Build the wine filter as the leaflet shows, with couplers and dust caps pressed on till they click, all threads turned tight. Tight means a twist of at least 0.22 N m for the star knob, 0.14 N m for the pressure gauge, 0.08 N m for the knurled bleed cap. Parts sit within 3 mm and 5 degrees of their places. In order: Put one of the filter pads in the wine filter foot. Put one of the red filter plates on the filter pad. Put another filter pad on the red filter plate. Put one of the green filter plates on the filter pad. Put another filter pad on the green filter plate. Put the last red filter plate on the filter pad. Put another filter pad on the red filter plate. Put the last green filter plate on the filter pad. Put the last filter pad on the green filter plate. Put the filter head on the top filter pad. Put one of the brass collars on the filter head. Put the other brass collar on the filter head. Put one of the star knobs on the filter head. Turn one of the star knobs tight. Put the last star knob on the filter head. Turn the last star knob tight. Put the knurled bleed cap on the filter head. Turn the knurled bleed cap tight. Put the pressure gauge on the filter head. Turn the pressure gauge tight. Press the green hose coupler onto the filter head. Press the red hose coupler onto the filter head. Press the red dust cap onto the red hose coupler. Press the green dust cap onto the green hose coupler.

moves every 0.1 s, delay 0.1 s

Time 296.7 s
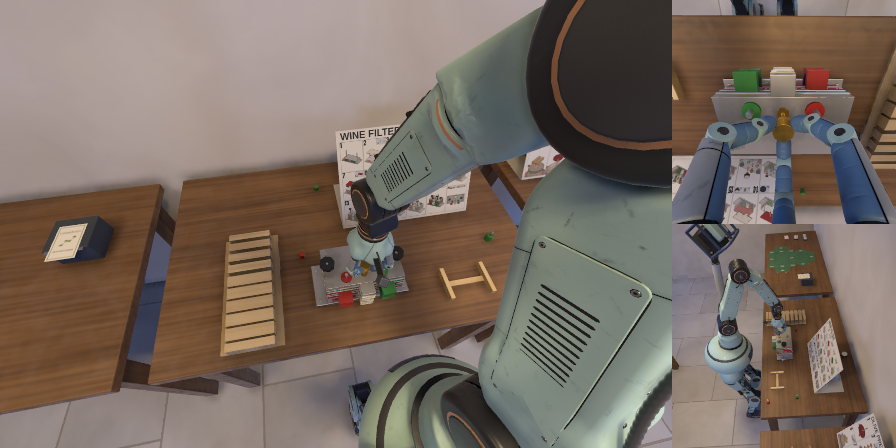C556 R519650320500600500406500534019t500482645i515508646m485508645e539512280 E490556

R500503500
R500505499500499500500t500512494i483489489
R501505499
R501505500
R500504501500500501500
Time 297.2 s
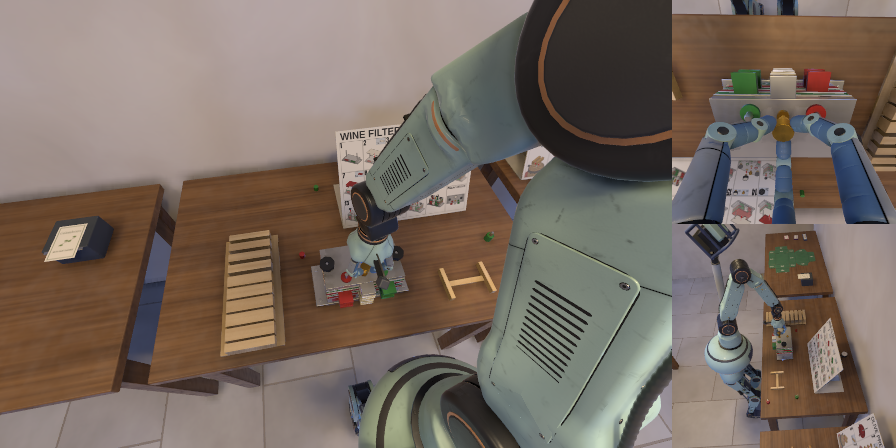C556 R519651320500600500406500533018t500482646i515508646m485508645e538513281 E490556

hold
R500501501
R500501501
R500501502
R500502501
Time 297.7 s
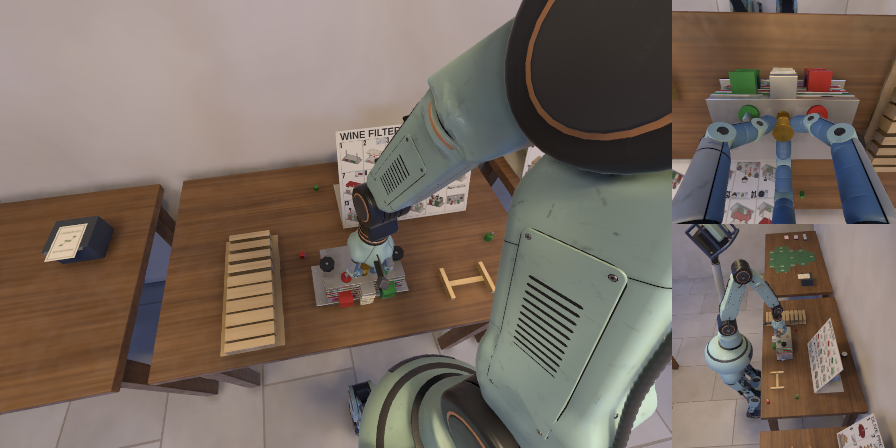C556 R519653320499600499406499533018t500482646i515508646m485508645e538514283 E490556

R500502500
R500504499
R500505499
R500504500
R500500500
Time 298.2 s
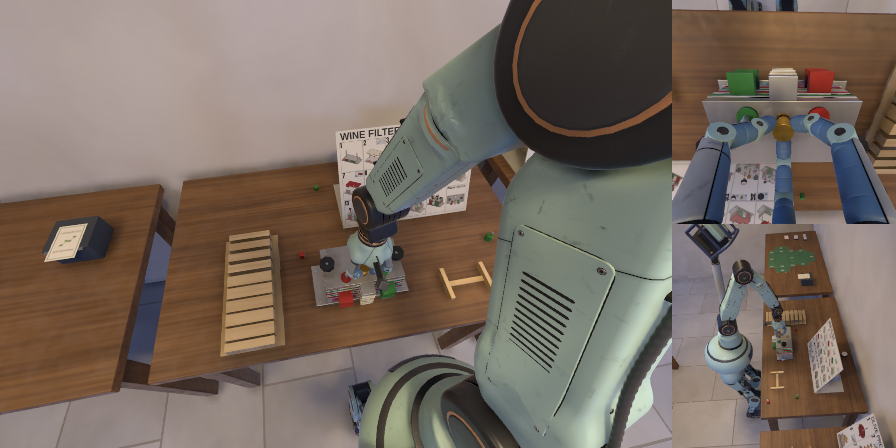C556 R519654320499600500406499533018t500482645i515508646m485508645e537515284 E490556

hold
hold
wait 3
R500500500500523500500
R500500500500546500500t500512495i484490491m515491492
R501500500500554500500
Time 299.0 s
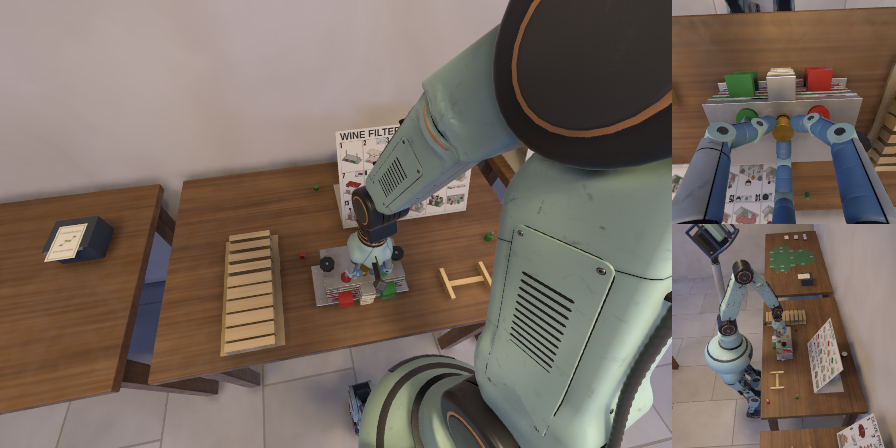C556 R519654320499600500411499546018t500482645i515508646m485508645e537514284 E490556

R501501499500553500500t500511495i485491491m514491492
R500501499499555500500
R500501499499555500500i485491491m513490492
R500501499500554500500
R500501499500554500500
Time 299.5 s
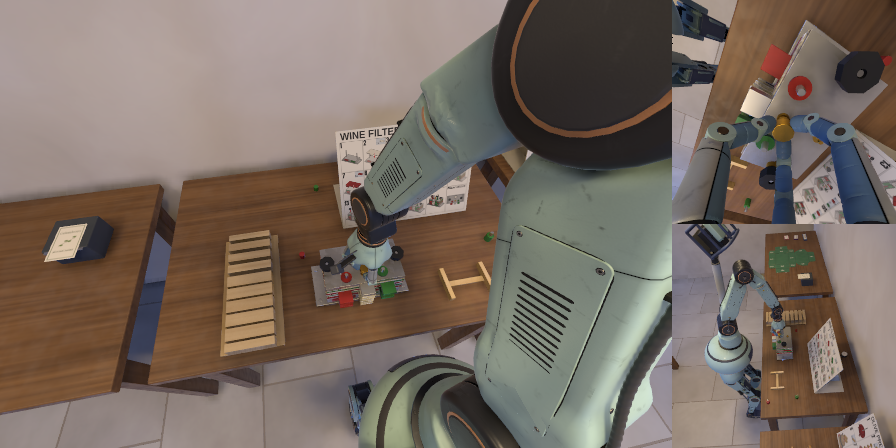C556 R519654320500600500493500600019t500482646i515508646m485508645e537515284 E490556

R500501499500555501500
R500501499499554501500
R500501499499554500500
R500501499500553500500
R499501499500553500500
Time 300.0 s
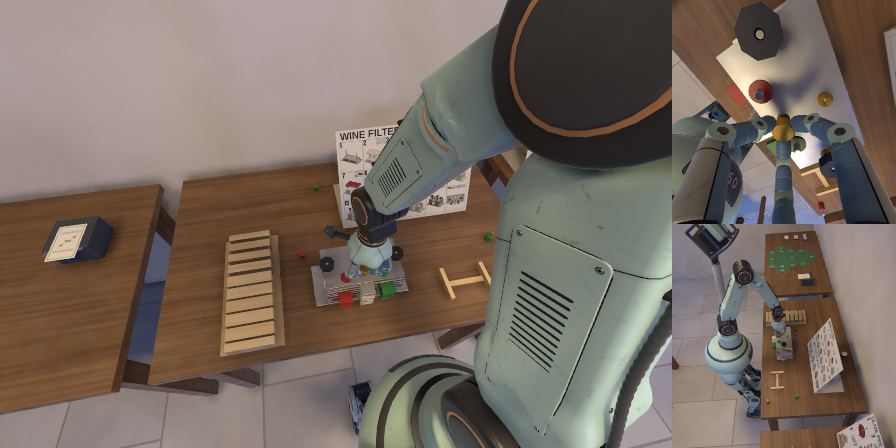C556 R519654320500600499582500557019t500482646i515508646m485508645e537515284 E490556

R499501499500555500500
R499501499500554500500
R499501500500554501500t500508497i489493494m510493495
R499501500500554501500t500503499i496498498m503498498
R499501500499546500500t500499500i501500500m499500500
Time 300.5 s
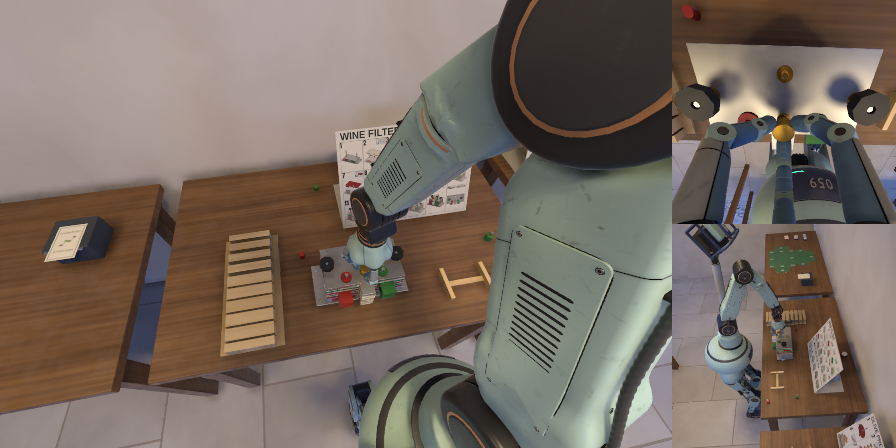C556 R519654320500600500591500459019t500482646i515508646m485509645e537515284 E490556

R499501500500506500500t500497500i502501500m498501500
R500501500500465500500
R500501500500445500500
R500500500500441500500t500501500
R500500500500441500500
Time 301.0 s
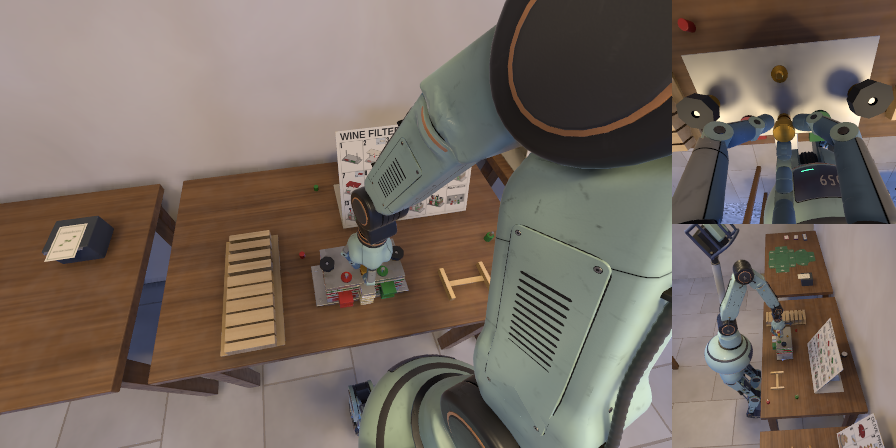C556 R519655320500600499595500469025t500479646i518509646m483510646e537515285 E490556

R500500500501442500500
R500500500501441500500
R500500500500440500500
R500500500500440499500
R500500500500440499500
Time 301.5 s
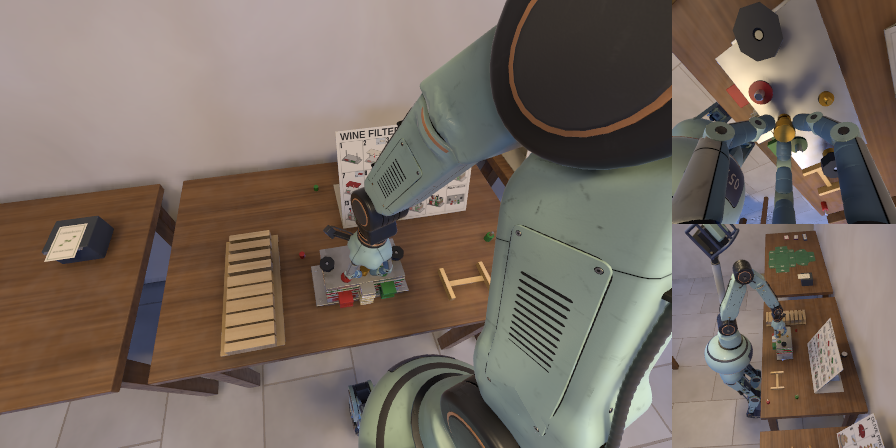C556 R519655320500600500570500572024t500480646i518510646m483510646e537515284 E490556

R500500500500442500500
R500500500500442500500
R500500500500441500500
R500500500500440500500
R500500500500441500500
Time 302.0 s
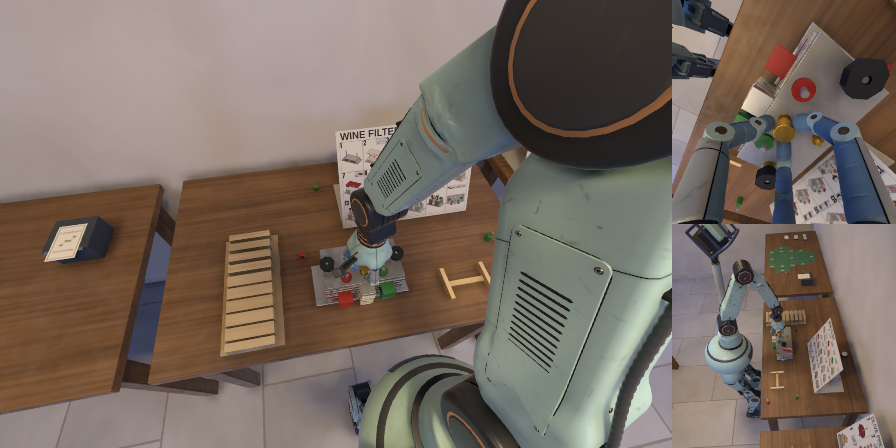C556 R519655320500600500465500594024t500480646i518509646m483510646e537515284 E490556

R500500500500442500500
R500500500500441500500
R500500500501442499500
R500500500501440499500
R500500500500441500500
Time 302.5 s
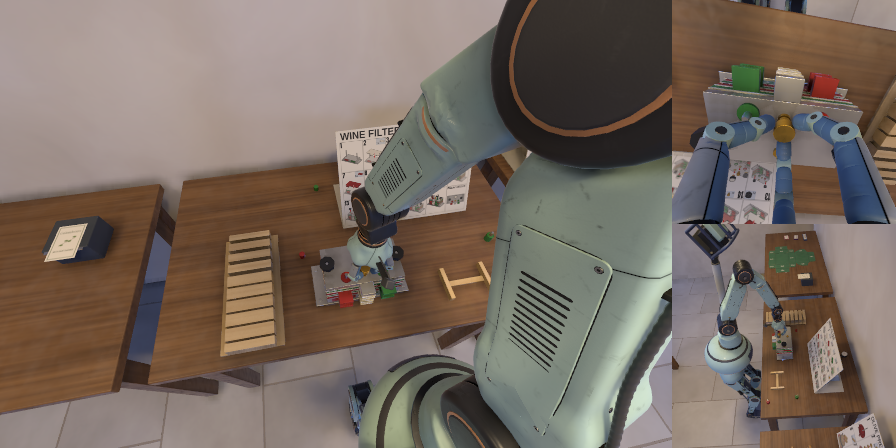C556 R519655320500600500400500509024t500480646i518509646m483510646e537515284 E490556

R500500500500441500500
R500500500500441500500
R500500500500440500500
R500500500500441500500t500503501i497499501m503499501
R500500500501442500500
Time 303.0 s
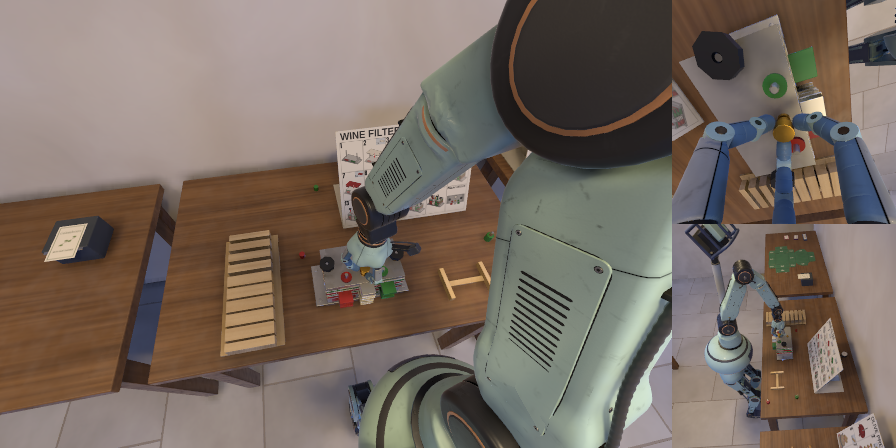C556 R519655320499600499449499414024t500480646i518509646m483510646e537515284 E490556

R500500500501445500500t500499500i500501500m499500500
R500500499500465499500t500504497i494496496m505497496
R500500500500487500500t500509495i488492493m512494493
R500500500t500512494i486491491m515492492
Ri486491492
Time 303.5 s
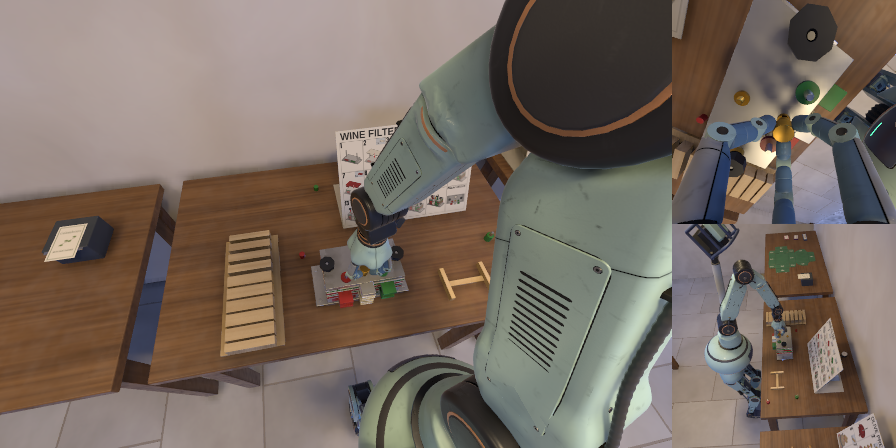C556 R519655320500600499521499402020t500481646i515509646m484509645e537515284 E490556

R500500500500505500500
R500499500500525500500i487491493m513493493
R500499500500547500500
R500500500500557500500
R500500500500559500500
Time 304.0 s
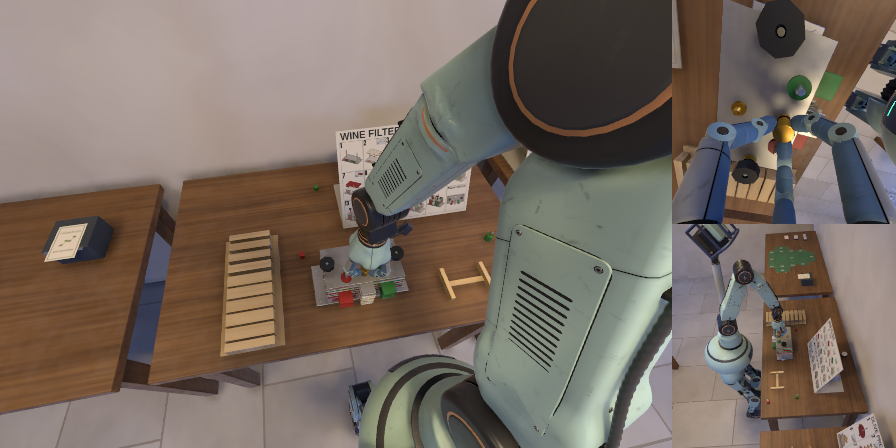C556 R519655320499600500485500401019t500482645i516508645m485509645e537515284 E490556

R500499500499559500500
R500499500499558500500
R500500500500559500500
R500500500500559500500
R500499500500560500500
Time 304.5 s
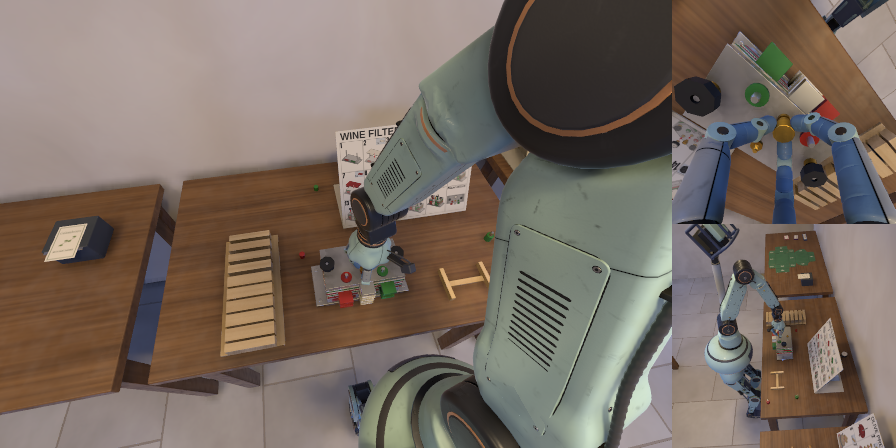C556 R519655320500600500405500470019t500482645i516508646m485509645e537515284 E490556

R500500500500559500500
R500500499500558501500
R500499499500558501500i486493492m512491493
R500500500500558500500
R500500500500560500500
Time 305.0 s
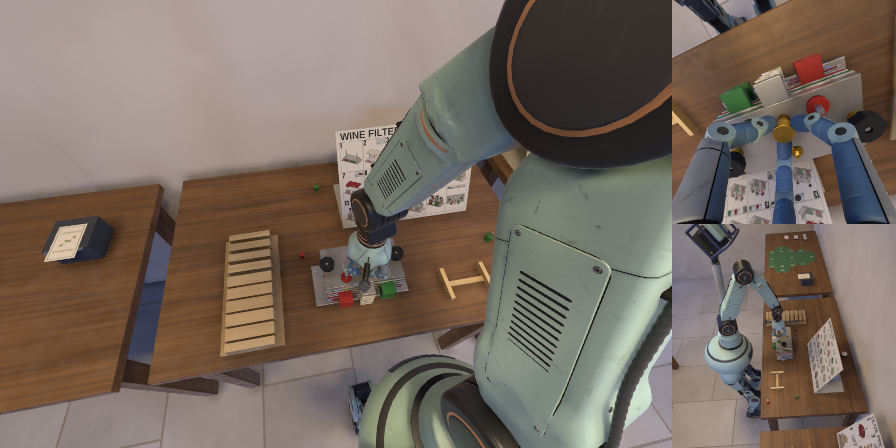C556 R519655320500600500431500573019t500482645i515508646m485509645e537515284 E490556

R500499499500559501500
R500500499500559501500
R500500500499559500500
R500499500499559500500
R500500499500559500500
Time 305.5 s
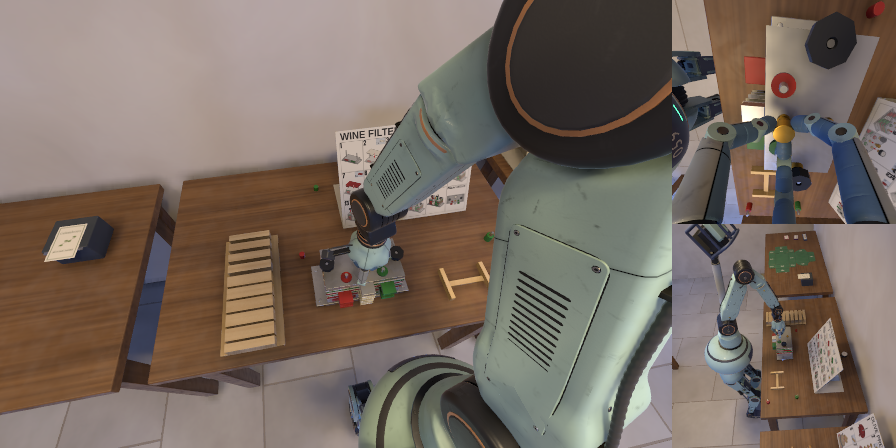C556 R519655320500600500536500593019t500482645i515508645m485509645e537515285 E490556

R500500499500559500500
R500499499500558500500
R500500500500559500500
R500500500500560501500
R500499500500559501500t500508497i490494495m509493496
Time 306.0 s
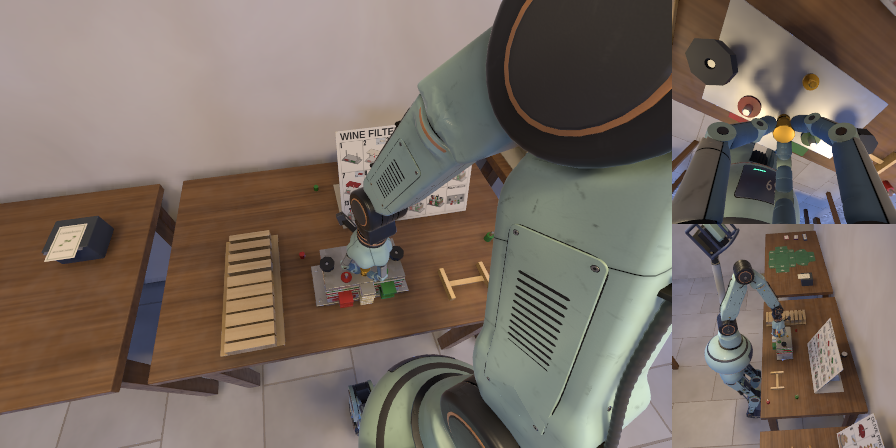C556 R519655320500600499600500508019t500482645i515508645m485509645e537515285 E490556

R500500500500559500500t500503499i497498499m503498499
R499500500500551500500t500499500i501501500m499501500
R499500500500510500500t500498500i502501500m499501500
R500500500500465500500
R500500500500445499500
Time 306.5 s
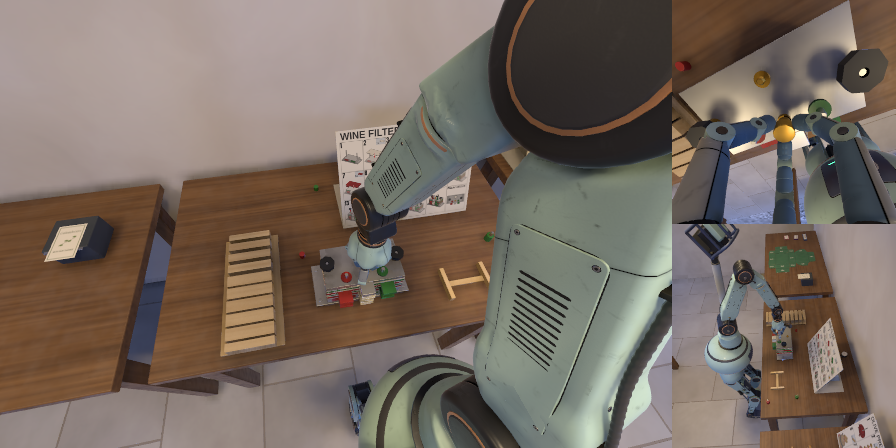C556 R519655320499600499575500434023t500480646i517509646m484510645e537515285 E490556

R500500500500440499500t500501500
R500500500500441500500
R500500500500442501500
R500500500500442500500i499500500
R500500500501442500500
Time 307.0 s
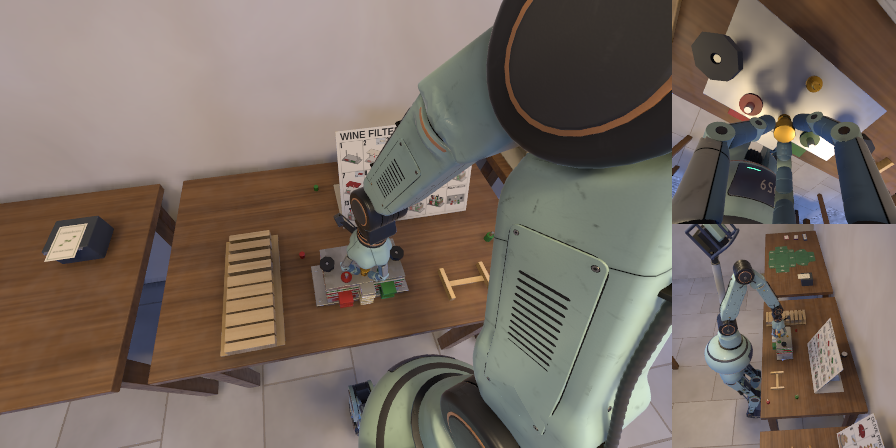C556 R519655320500600499593500536023t500481646i518510646m483510646e537515285 E490556

R500500500500442500500
R500500500500442500500m500500499
R500500500500440500500
R500500500500440500500
R500500500500441500500
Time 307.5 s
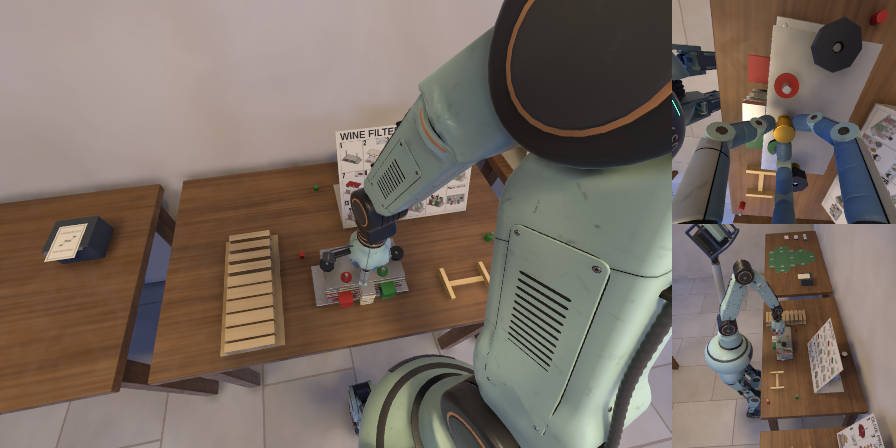C556 R519655320500600500508500600023t500481646i517510646m483510645e537515285 E490556

R500500500500441500500
R500500500501441500500m501500500
R500500500501442500500
R500500500500442499500
R500500500500441499500
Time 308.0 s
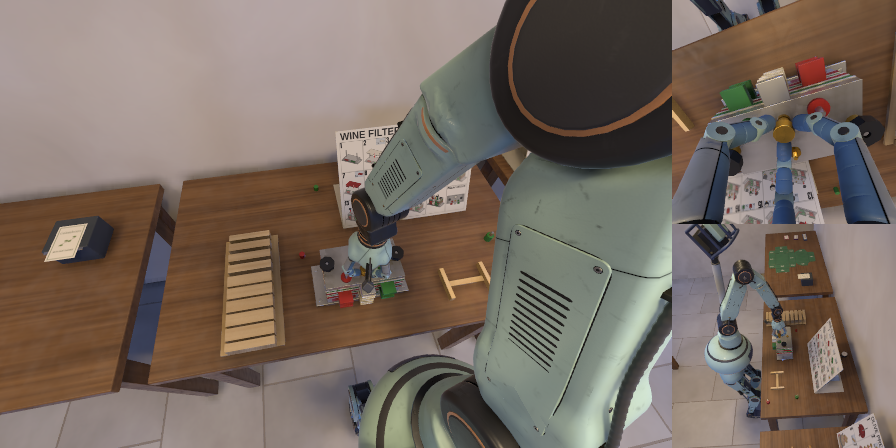C556 R519655320499600500414499551024t500481646i517510646m483510645e537515284 E490556

R500500500500441500500
R500500500500442500500t500500499
R500500500501442500500
R500500500501441500500
R500500500500441500500
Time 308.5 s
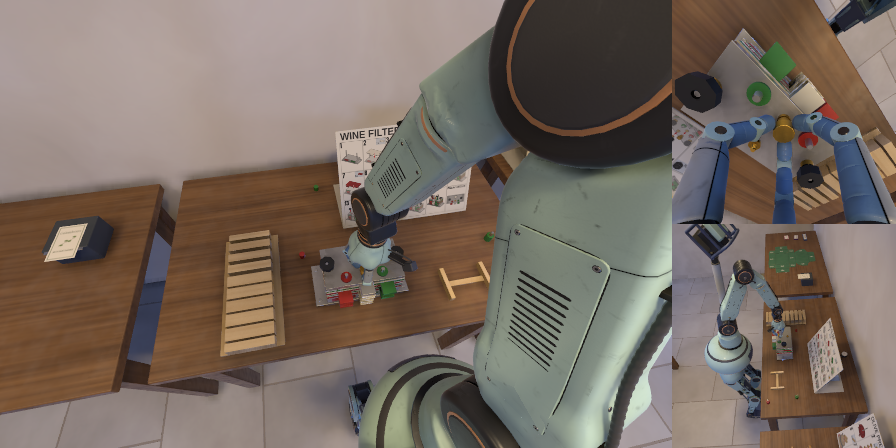C556 R519655320499600500417499444024t500480645i517510646m483510645e537515284 E490556

R500500500500441499500t500501502i497499501m501499502
R500500500501442499500t500497502
R500500500500445500500m502498501
R500500500500465500500t500503499i497497498m503498498
R500500500500489500500t500509496i491494494m509495495
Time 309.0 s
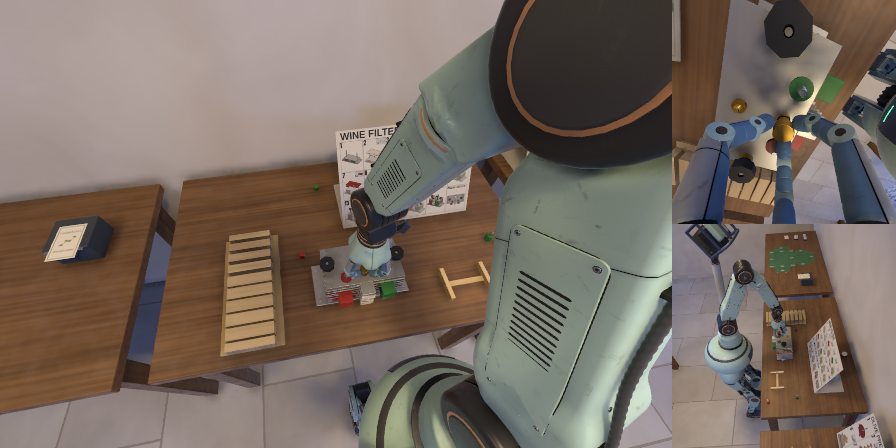C556 R519655320500600499512499401024t500478647i516510647m483510647e537515285 E490556

Rt500513494i485490491m514492492
Rt500510495i487491492m512494493
R500500500500504500500t500509496
R500500500500525500500t500507497i490493494m509495495
R500499501500547500500i490493495
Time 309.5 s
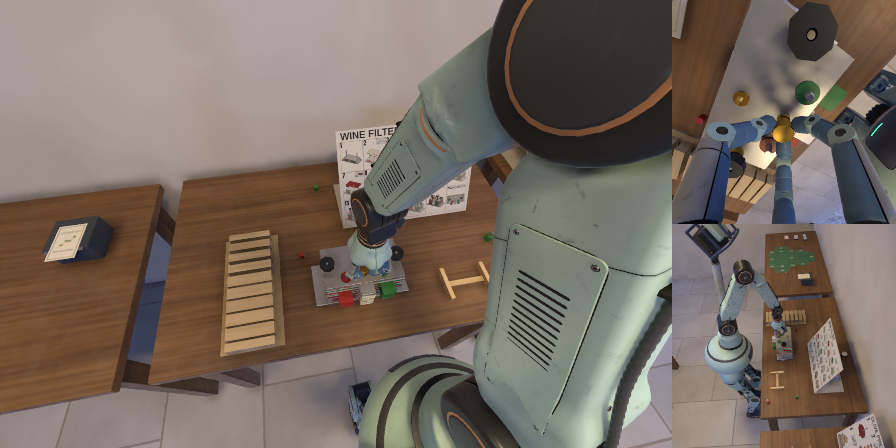C556 R519655320500600499519499402019t500481646i514510646m485508645e537515285 E490556

R500499501500557500500t500508497i489493494
R500499500500559500500t500509496i487492493m511493494
R500500500500558500500t500510496i486491492m513492493
R500500500500559501500t500511495i485491491
R500499500500560501500
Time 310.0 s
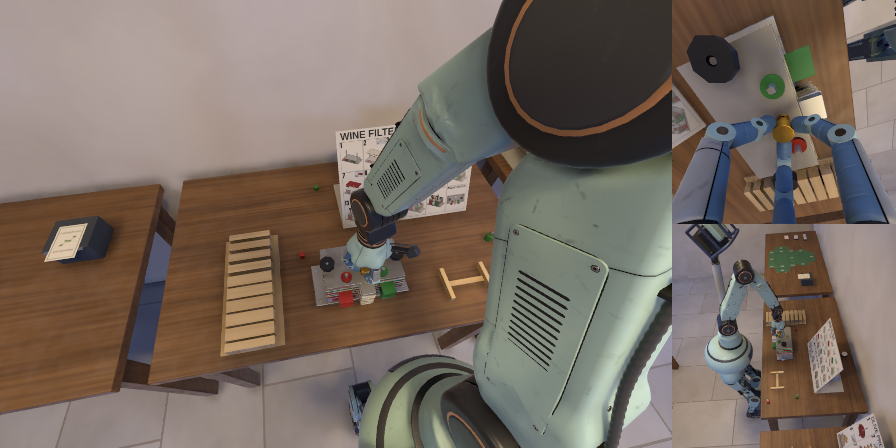C556 R519655320500600500428500431019t500482646i514510646m485509645e537515285 E490556

R501499500500560500500
R500500500499559500500
R500500500499559500500
R501499500500559500500
R500499499500560500500
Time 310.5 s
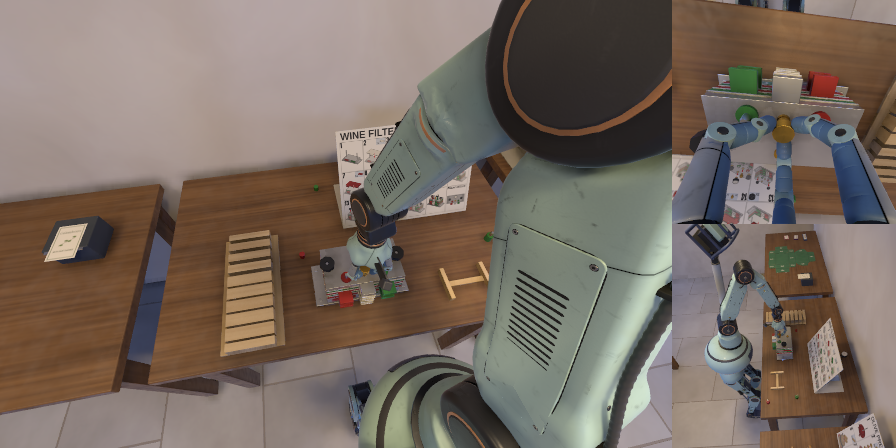C556 R519655320500600500406500535019t500482645i514510646m485509645e537515285 E490556

R500500499500558501500
R501500500500558501500
R500499499500559500500
R500499499500558500500
R500500499500560500500
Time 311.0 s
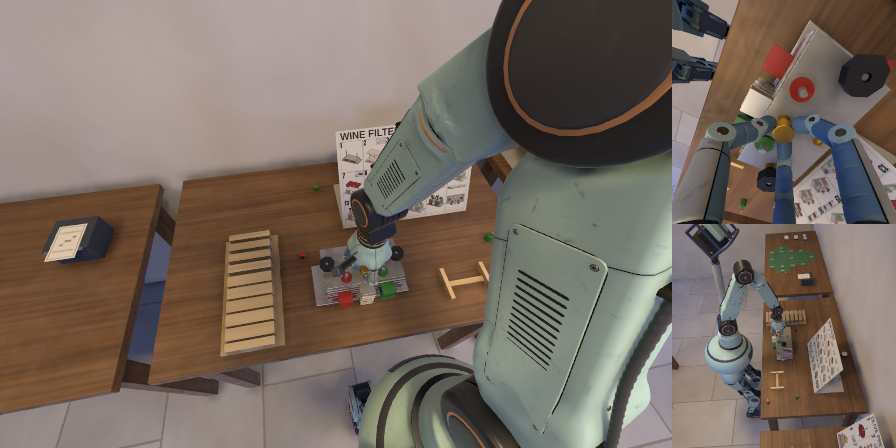C556 R519655320500600500490500599019t500482645i514510646m485509645e537515285 E490556

R500500499500560501500
R500499499500559501500
R500499499499558500500
R500500500499559500500
R500500500500559500500
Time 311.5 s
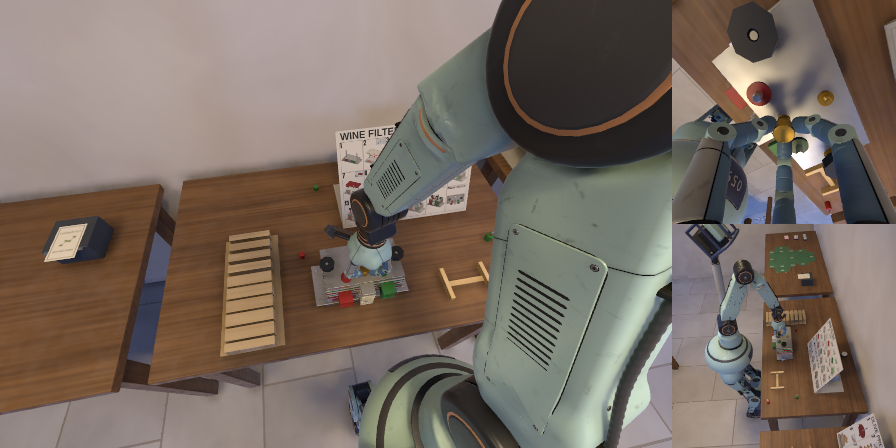C556 R519655320500600499586500552019t500482645i514510646m485509645e537515285 E490556

R500499499500559500500
R499500499500559500500t500508497i488493494m510493495
R499500500500558500500t500503499i496498498m503498498
R500499500500551500500t500499500i501501500m499500500
R500500500500508500500t500498500i502501500m498501500
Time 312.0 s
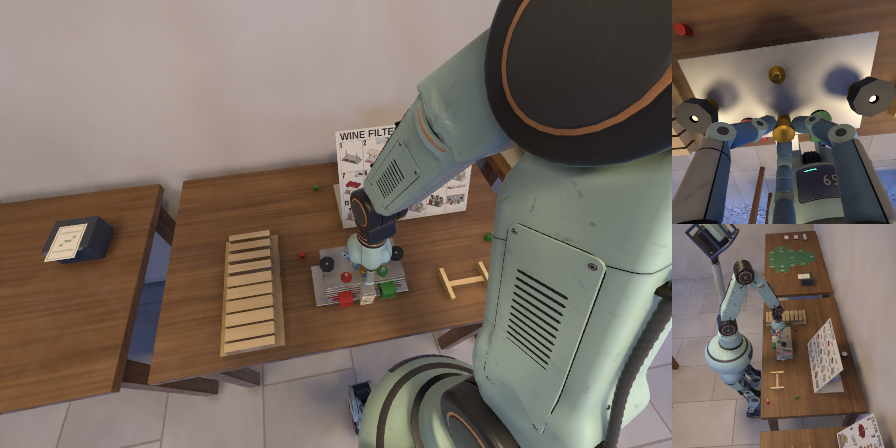C556 R519655320500600499584500445020t500482646i515510646m485509646e537515285 E490556

R500500500500465500500
R500500500501445500500
R500500500501442500500
R500500500500442500500
R500500500500442500500
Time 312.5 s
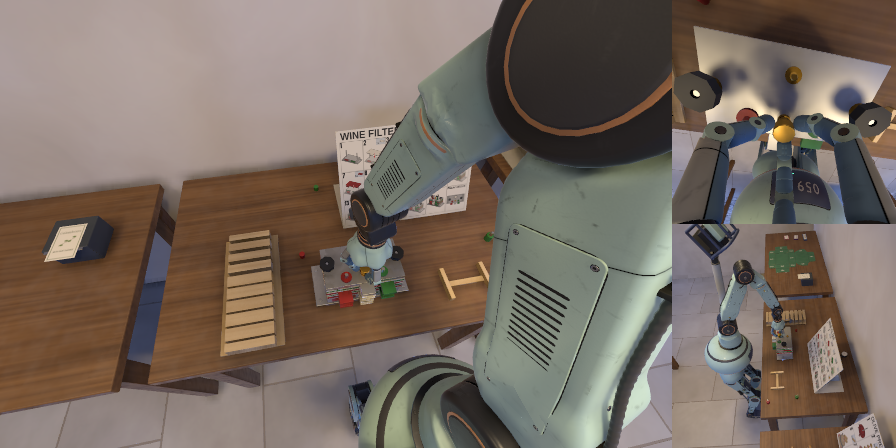C556 R519655320500600500600500494024t500480646i517511646m483510646e537515285 E490556

R500500500500440500500
R500500500500442500500
R500500500500442500500
R500500500500442500500
R500500500501440499500
